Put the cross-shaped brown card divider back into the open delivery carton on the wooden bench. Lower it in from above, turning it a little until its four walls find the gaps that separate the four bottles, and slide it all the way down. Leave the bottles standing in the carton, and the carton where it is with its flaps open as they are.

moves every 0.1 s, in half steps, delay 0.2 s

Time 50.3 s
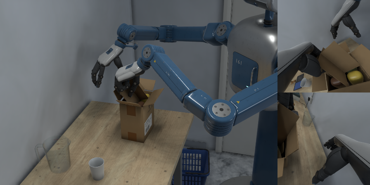C530 R448737701500600500411500455136t521485675i530648677m506649678r482650673l460647646e536710803 L472728646494599509597508477002t518445676i536421680m510423678r485439579l469440572e566704545

hold
R500498500
hold
hold
R502498501
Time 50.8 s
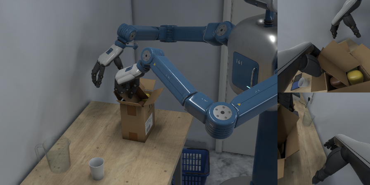C530 R448737701500600500411500455136t521485675i530648677m506649678r482650673l460647646e536710803 L472728646494599512597508478002t519445676i535421680m510423678r485439579l469440572e567706544

hold
hold
hold
hold
hold
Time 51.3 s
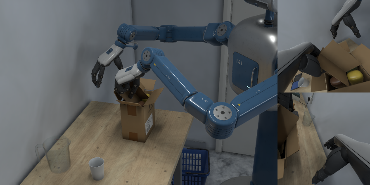C530 R448737701500600500411500455136t521485675i530648677m506649678r482650673l460647646e536710803 L472728646494599512597508478002t519445676i535421680m510423678r485439579l469440572e567706544

hold
hold
hold
hold
hold
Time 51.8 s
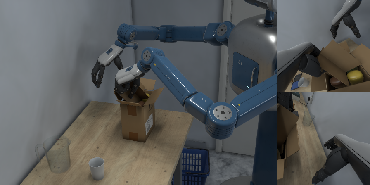C530 R448737701500600500411500455136t521485675i530648677m506649678r482650673l460647646e536710803 L473728646494599512597508478002t519446676i535421680m509423678r485439579l469440572e567706544

hold
hold
hold
hold
hold
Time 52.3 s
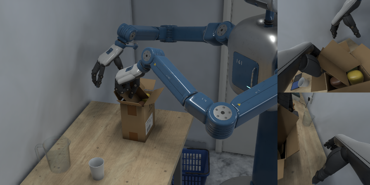C530 R448737701500600500411500455136t521485675i530648677m506649678r482650673l460647646e536710803 L473729646494599512597508478002t519446676i535421680m509423678r485439579l469440572e567706544

hold
hold
hold
L508546506
hold
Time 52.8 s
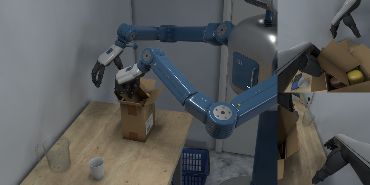C530 R448736701500600500411500455136t521485675i530648677m506649678r482650673l460647646e536710803 L473729646494599511597508478002t519446676i535421680m509423678r485439579l469440572e567706544

hold
hold
hold
hold
hold
hold
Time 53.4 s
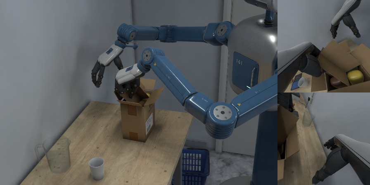C530 R448736701500600500411500455136t521485675i530648677m506649678r482650673l460647646e536710803 L473729646494599511597508478002t520446676i535421680m509423678r485439579l469440572e567706544

hold
L508538506
L508530506
L506520505
L506508505
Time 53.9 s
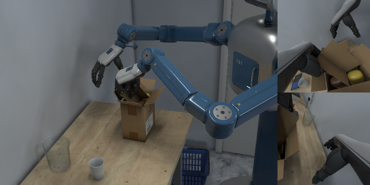C530 R448737701500600500411500455136t521485675i530648677m506649678r482650673l460647646e536710803 L473728646494599511597508478002t520446676i535421680m509423678r485439579l469440572e567706544

L507498503
L507492503
R504496500 L508488502
L507488499
hold
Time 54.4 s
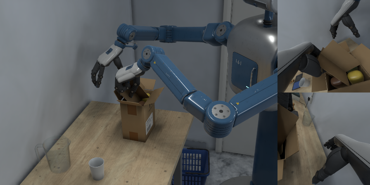C530 R447737702500600500411500455136t521485675i530648677m506649678r482650673l460647646e536710803 L473727647494599509597508477002t519446676i535422680m509423678r485439579l469440572e566704545

L504496500t504487497i497511497m499506497
Lt504486496i497512496m499506496
hold
L504498500
L507490499t503486496i497510497
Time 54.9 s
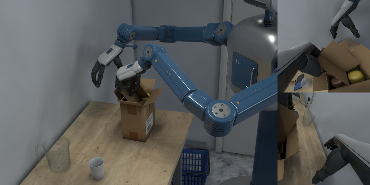C530 R448736701500600500411500455136t521485675i530648677m506649678r482650673l460647646e536710803 L473726647492599508597509478002t520446676i535422679m509423678r485439579l469440572e566703545

L512482497
L514476498t503488497i497509497
L514474498t503492498i498508497m499507497e499484497
L512474497i498508498
L512474497t502492498i499506498
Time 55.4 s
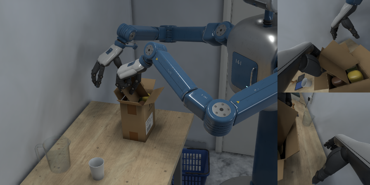C530 R448737702500600500411500455136t521485675i530648677m506649678r482650673l460647646e536710803 L475722646492599508597510477000t520444676i534424679m509421678r485439579l469440572e566701544

L513474500
L513472500
L512468497
L511464496
L510460498
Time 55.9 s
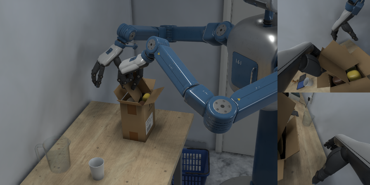C530 R448737702500600500411500455136t521485675i530648677m506649678r482650673l460647646e536710803 L477716646492599508597510477000t520444676i534425678m509422679r485439579l469440572e566697543

L507456499
L505450498
L505446498i499505499m500508496
L504440500
Re494508493 L504436500e492458512
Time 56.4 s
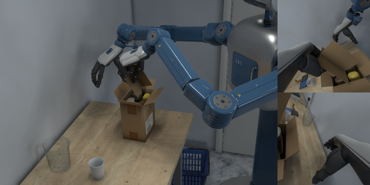C530 R448737702500600500411500455136t521485675i530648677m506649678r482650673l460647646e536710803 L478705646492599508597510477000t520444676i534425678m509422679r485439579l469440572e565691544

L504442500
L504452500
L504474500t501491498i498508498
Lt501492498
hold
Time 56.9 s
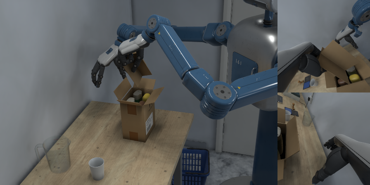C530 R448737702500600500411500455136t521485675i530648677m506649678r482650673l460647646e536710803 L479691646492599508597510477001t520444676i535423679m510422679r485439579l469440572e564682546

hold
hold
hold
L505498474
L509500447499500502500
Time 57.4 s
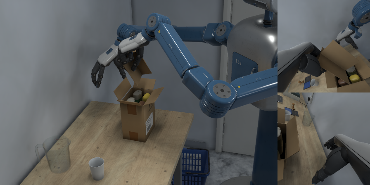C530 R448737702500600500411500455136t521485675i530648677m506649678r482650673l460647646e536710803 L479691646492599508597510477001t520444676i536421680m510422678r485439579l469440572e564682546

L513502415498500504500i497510497
R504496495 L515504401497500505500
L517504391495500511500
L519506392491502516500t502490497m499508495e558520428
L518516394490502517500t502491498m499508496e565522426
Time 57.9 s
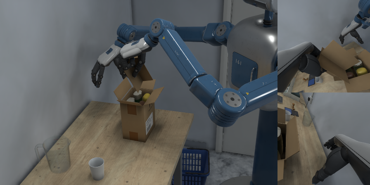C530 R448737701500600500411500455136t521485675i530648677m506649678r482650673l460647646e536710803 L481692625487599505596514477001t520444676i535422680m510422678r485439579l469440572e574687531

L517526397491500516500t502492498i498509497m499507496
L517544402491500516500
L516558408490500517500
R503498499 L515572419490500517500i498507498m499508496
L514582432490500517500t501490497
